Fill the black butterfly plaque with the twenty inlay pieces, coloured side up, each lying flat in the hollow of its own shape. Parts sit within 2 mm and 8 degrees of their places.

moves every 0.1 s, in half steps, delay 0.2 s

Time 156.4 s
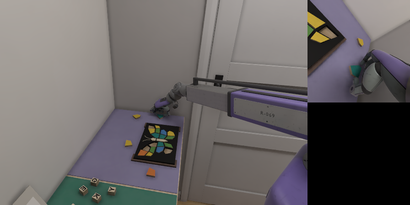C528 R514660509505598519403500523023t517518606i517578605m506536587r491531578l482533570e550603475

Rt501509498i501490500
Rt500502499i500498499m500500499r500500499
Rt500503499i500497498m500499497r500499497l501499498
Rm500498496r500499496l501499496
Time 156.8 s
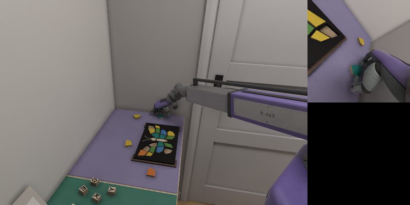C528 R514661509505598519403500523015t517523605i517572606m506536587r491531578l482533570e550604475

Rt500504499i500496499m500498496r500499496
Rm500498496r500499496l501499496
R500496500i500496500m500498496r500499496l501499496
R500494500t500504499m500499496r500499496
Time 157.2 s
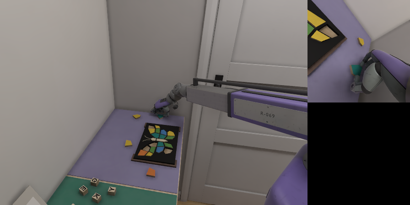C528 R514661509505598519403500523013t517524604i517571604m506534583r491530575l482532566e550604475

R500490498t501505498i501496499m500499496r500499496l501500497
R501484496t501506498i501495498m501499496r500499496
R499478486498508500500i501494498m501499496r500499496l501500497
R498474470498520500500m500499496r500499496l501500497
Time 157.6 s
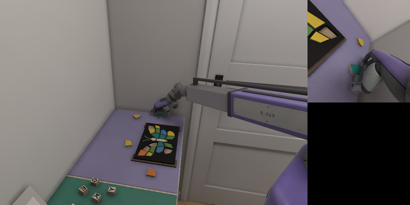C528 R513660509505598519403500523010t517526604i517570605m506533578r492529571l483531562e550603475

R493472438496538499500m500500497r500500496
R488472411496554499500m500500497l500500498
R485476395495564497500
R486480389497568494500m500500497r500500497
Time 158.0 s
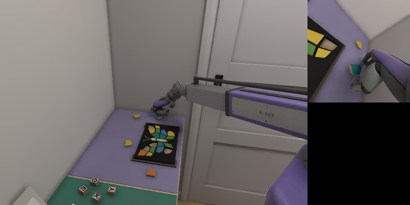C528 R513655500508598515409502541010t518526604i517570605m507532573r492528567l483531558e548599467

R486484389499570494500
R484486391501568494500
R484490391501568492500
R484492393502568489500
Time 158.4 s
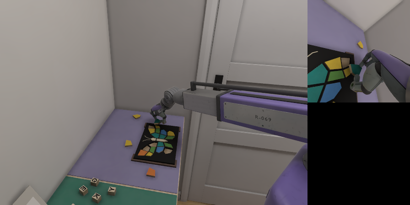C528 R510651478517598508437505577010t518526604i517570605m507532570r492528565l483531557e539594440

R487496395504568487500
R487498395505568485500
R488504401505562485500
R488508415506554487500
